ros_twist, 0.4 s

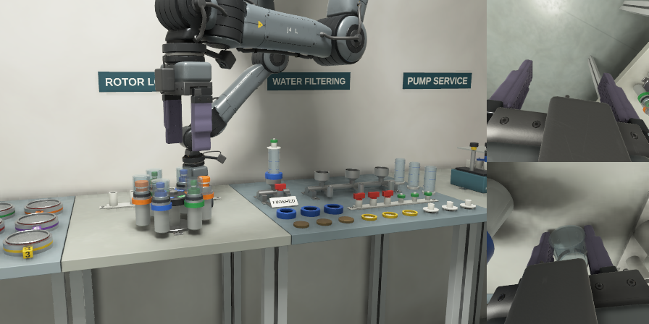R 214 -259 20, -9 1 -100, -8 -100 0, 45. L 505 294 301, 0 0 -100, 0 -100 0, 94. Base. Camera 813 961 394, -52 -83 -18, -85 53 0

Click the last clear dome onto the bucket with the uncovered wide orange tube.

right_twist: {linear: {x: 0.001, y: 0.001, z: 0.031}, angular: {x: 0.02, y: -0.07, z: 0.02}}
right_gripper: {position: 0.034}
left_twist: {linear: {x: 0.000, y: 0.000, z: 0.000}, angular: {x: 0.00, y: 0.00, z: 0.00}}
left_gripper: {position: 0.094}
cmd_vel: {linear: {x: 0.000, y: 0.000}, angular: {z: 0.000}}
